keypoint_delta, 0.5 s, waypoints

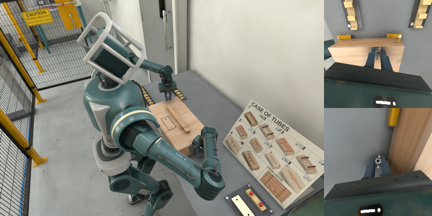R 133 924 650, -14 98 14, -68 -20 71, 17. L -25 831 1046, -1 100 1, 98 1 18, 17. Base. Camera 941, -5 66 75, 100 8 0

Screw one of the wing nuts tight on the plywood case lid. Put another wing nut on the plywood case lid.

R499451502496498504507501493 L500502500492500499508500502 B500500500
